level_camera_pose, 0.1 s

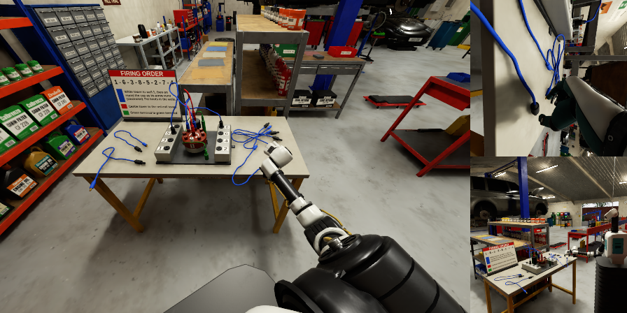R 225 597 633, 55 71 44, -62 0 79, 23, tips 15 20 124, 15 73 126, 6 43 74, -10 40 66, -22 39 59. Base. Head -30 42. Camera 652, 1 69 72, 100 -1 0
R556649408555571544438500579023t500500500i500500500m500500500r500500500l500500500 B500500500 E500500

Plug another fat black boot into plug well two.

R557650409554573542439500579023
